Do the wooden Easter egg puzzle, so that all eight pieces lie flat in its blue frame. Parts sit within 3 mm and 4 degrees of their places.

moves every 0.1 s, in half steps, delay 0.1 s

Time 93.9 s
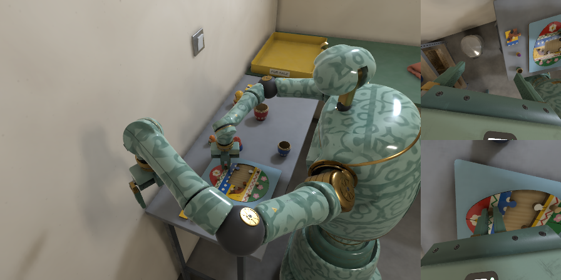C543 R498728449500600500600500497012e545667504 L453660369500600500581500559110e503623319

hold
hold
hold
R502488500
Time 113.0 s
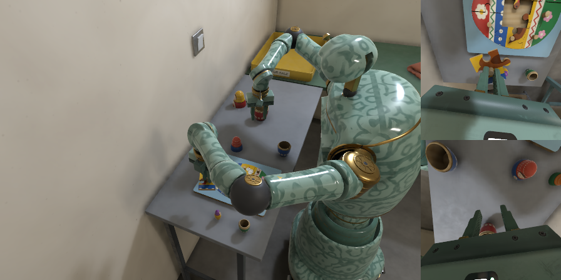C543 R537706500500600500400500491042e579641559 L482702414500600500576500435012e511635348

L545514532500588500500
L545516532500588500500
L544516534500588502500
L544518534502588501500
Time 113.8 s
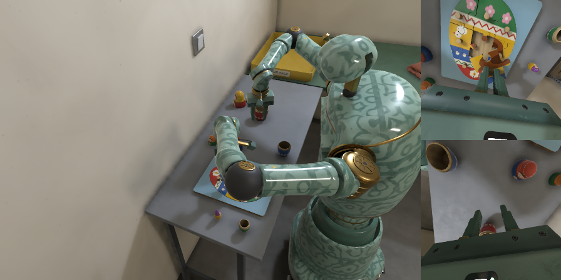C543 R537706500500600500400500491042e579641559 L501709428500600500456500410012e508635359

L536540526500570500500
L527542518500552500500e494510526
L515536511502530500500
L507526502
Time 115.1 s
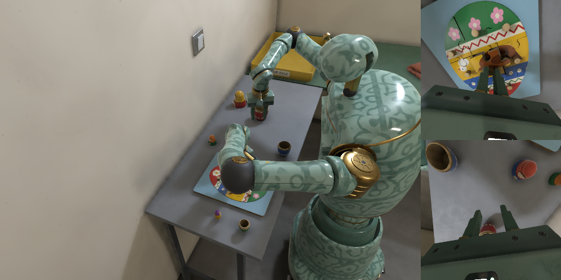C543 R537706500500600500400500491042e579640559 L509724434500600500415500448012e505640367

L500514498
L502510500
L502510500
L500510500
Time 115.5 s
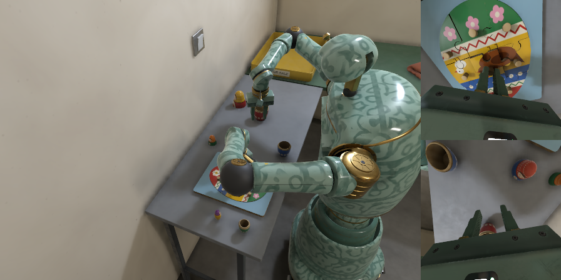C543 R537706500500600500400500491042e579640559 L509727434500600500415500447012e505643367

L500508500
L502508500
hold
hold
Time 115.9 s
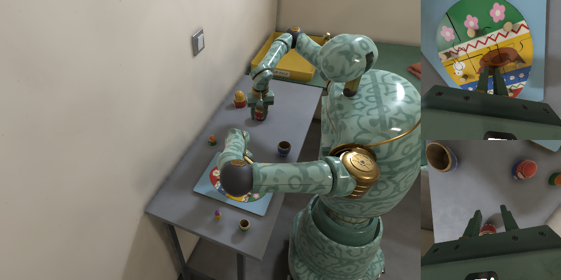C543 R537706500500600500400500491042e579640559 L509729434500600500415500447012e505644367

hold
L500502500500500500530
hold
hold
hold
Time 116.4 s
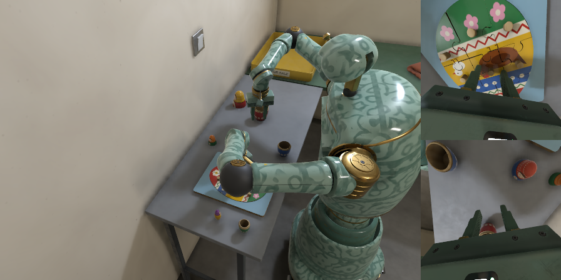C543 R537706500500600500400500491042e579640559 L509729434500600500415500447042e505644367

L501488498
L501472498
L499448488500494500500
L495418470500486500500
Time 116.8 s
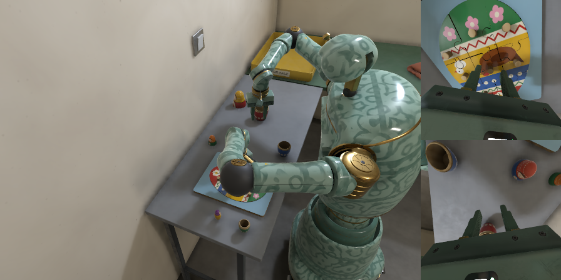C543 R537706500500600500400500491042e579640559 L509726433500600500415500447042e505643367

L487404448500476500500
L482408428500468498500
L483424424500466498500
L485438434498470499500
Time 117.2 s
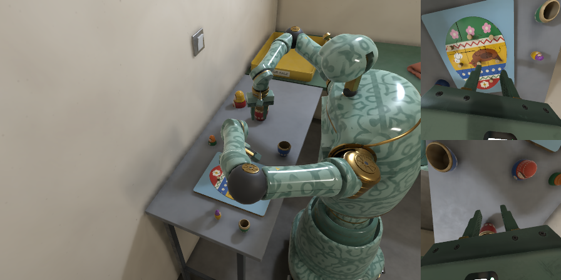C543 R537706500500600500400500491042e579640559 L505707422500600501427501432042e510633354

L488454452498478500500
L492470469498484500500
L497484482
L500494492
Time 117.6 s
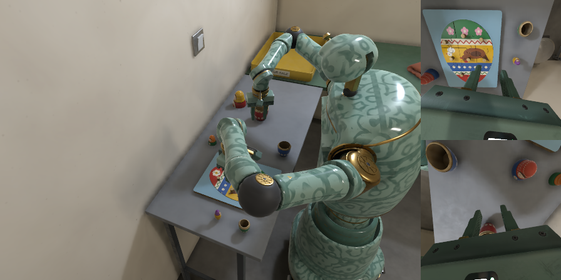C543 R537706500500600500400500491042e579640559 L503698412500600500438500421042e515629342

hold
L500500500500500500500
hold
hold
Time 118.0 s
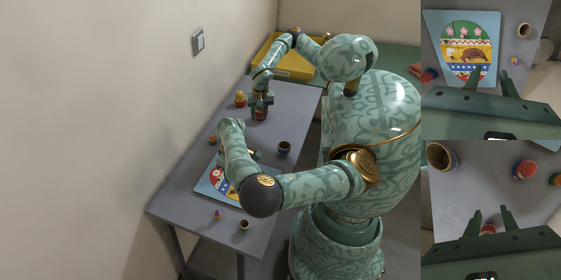C543 R537706500500600500400500491042e579640559 L503698412500600500438500421042e516629342

hold
hold
hold
hold
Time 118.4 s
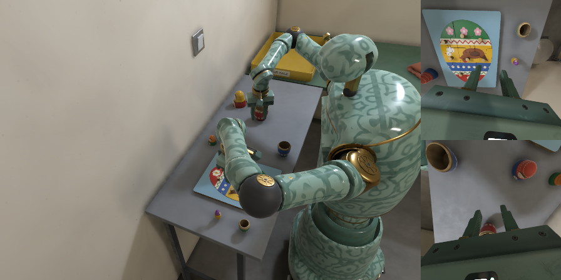C543 R537706500500600500400500491042e579640559 L503698412500600500438500421042e516629342

done
